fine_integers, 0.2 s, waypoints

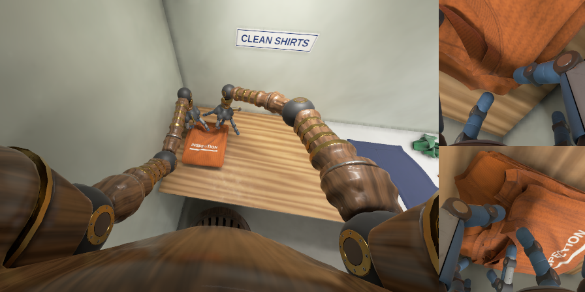R 759 55 924, -10 15 -98, -89 42 16, 29, tips 0 -26 178, 142 0 161, 0 22 177, -142 0 161. L 762 254 901, 0 -4 -100, -96 30 -1, 51, tips 0 16 167, 115 0 177, 0 -54 179, -116 0 177. Base. Head 5 60. Camera 106 7 1770, 49 4 -87, 9 -100 0
75924,5534,92400,16666,-26450,-2905,2852,0,-2596,17754,14179,2,16134,-4,2216,17688,-14249,2,16081,76171,25413,90070,18515,-25108,442,5121,0,1640,16721,11547,-4,17723,-16,-5442,17897,-11553,2,17696,0,0,0,861,10472

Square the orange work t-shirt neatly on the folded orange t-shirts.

75812,5612,91950,16708,-26477,-2955,3536,0,-2678,17802,14685,2,15732,-4,2801,17861,-14608,2,15801,76168,25398,90063,18514,-25109,442,5138,0,1711,16756,11603,0,17669,-16,-5514,17918,-11513,2,17751,10,2,0,852,10470
